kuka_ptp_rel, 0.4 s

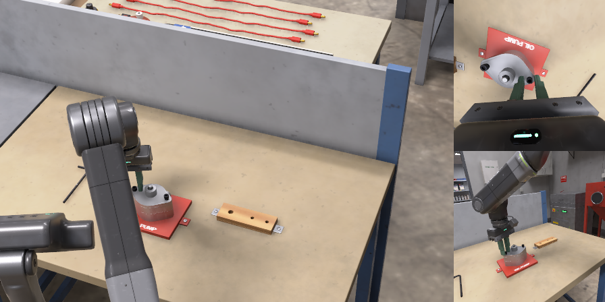R joints -38 46 74 0 60 -165, 542 295 87, 0 0 -100, -40 92 0, 21. Torso joints 481. Base. Camera -619 -512 1443, 67 31 -67, 38 -92 -5

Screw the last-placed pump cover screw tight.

PTP_REL {A1 -0.06, A2 0.05, A3 -0.12, A4 -0.04, A5 0.17, A6 -0.24}
GRIP(0.0)
